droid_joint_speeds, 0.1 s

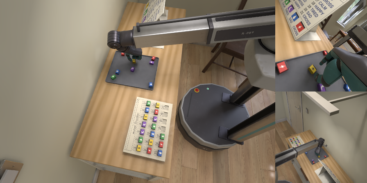R joints -16 79 309 -15 -113 155, 717 132 53, 0 0 -100, -77 -64 0, 14, tips 15 25 122, 15 70 123, 6 36 86, -9 32 78, -19 32 71. Torso joints 705. Base. Camera 496 779 855, 14 -47 -87, -95 -31 1

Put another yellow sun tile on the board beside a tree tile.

[0.08, -0.03, 0.032, 0.16, -0.03, 0.28, 0.85, 0.000, 0.000, 0.000, 0.000, 0.000, 0.000, 0.000, 0.000, 0.000, 0.000, 0.000, 0.000, 0.000, 0.000, 0.000, 0.000, 0.000, 0.000, 0.00]
